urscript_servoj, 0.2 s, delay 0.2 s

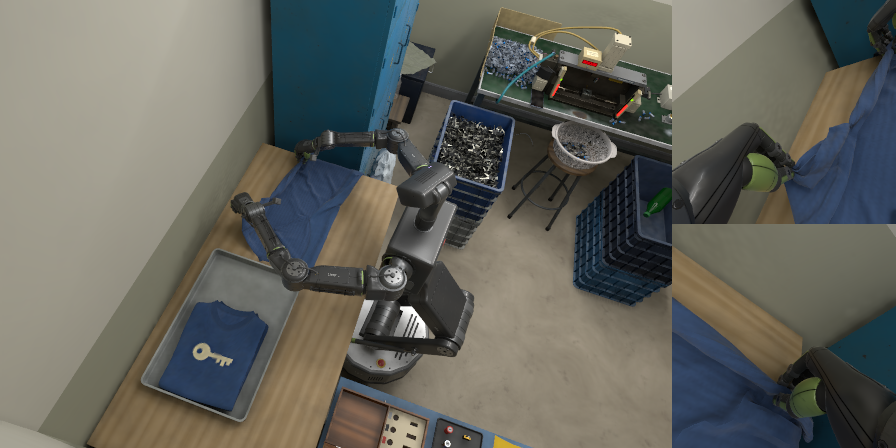R joints 73 49 -81 76 57 -49 36, 644 -318 846, 6 0 -100, 100 0 6, 0, tips 14 37 126, 21 52 126, 1 52 128, -13 47 121, -28 49 109. L joints 87 24 -89 61 86 -41 2, 693 83 928, 14 -10 -98, -81 56 -18, 0, tips 14 -40 125, 22 -51 126, 3 -50 126, -13 -47 122, -28 -49 109. Torso joints 372. Base. Camera 50 928 2490, 16 -52 -84, -90 -42 9
servoj([1.2825, 0.8489, -1.4073, 1.3225, 1.0003, -0.8630, 0.6360]) # right
rq_move(254) # right
set_thumb([0.014, 0.037, 0.126]) # right
set_index([0.021, 0.052, 0.126]) # right
set_middle([0.001, 0.052, 0.128]) # right
set_ring([-0.013, 0.047, 0.121]) # right
set_little([-0.028, 0.049, 0.109]) # right
servoj([1.5150, 0.4231, -1.5562, 1.0561, 1.5004, -0.7132, 0.0378]) # left
rq_move(255) # left
set_thumb([0.014, -0.040, 0.125]) # left
set_index([0.022, -0.051, 0.126]) # left
set_middle([0.003, -0.050, 0.126]) # left
set_ring([-0.013, -0.047, 0.122]) # left
set_little([-0.028, -0.049, 0.109]) # left
set_torso([0.372])
set_base([0.000, 0.000, 0.0000])

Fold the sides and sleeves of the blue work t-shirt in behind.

servoj([1.2722, 0.8884, -1.4036, 1.3897, 0.9815, -0.8755, 0.6678]) # right
rq_move(255) # right
set_thumb([0.020, 0.076, 0.106]) # right
set_index([0.019, 0.033, 0.116]) # right
set_middle([0.005, 0.037, 0.120]) # right
set_ring([-0.013, 0.047, 0.122]) # right
set_little([-0.028, 0.050, 0.109]) # right
servoj([1.5923, 0.4949, -1.6588, 1.3478, 1.1382, -0.7765, 0.6513]) # left
set_thumb([0.020, -0.076, 0.106]) # left
set_index([0.018, -0.030, 0.116]) # left
set_middle([0.005, -0.039, 0.120]) # left
set_ring([-0.013, -0.048, 0.122]) # left
set_base([0.000, 0.000, -0.0001])
